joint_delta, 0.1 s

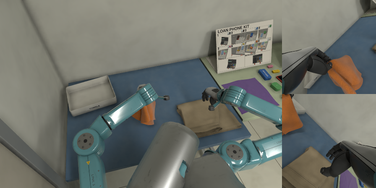R joints 107 112 -73 144 74 -77 51, 369 -430 993, 8 -3 -100, 94 -32 9, 41, tips 15 18 124, 22 75 126, 4 75 125. L joints 114 -11 -82 74 59 -82 67, 545 -166 1022, 10 -2 -100, -94 32 -10, 1, tips 20 -57 116, 22 -77 129, 4 -70 126. Torso joints 204. Base. Camera -5 146 1781, 59 -32 -75, -53 -85 -6

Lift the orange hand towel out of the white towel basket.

R500500500500500500500499t500501500i500500500m500500500 L504512475514513519514499t500496497i500504500m500504499
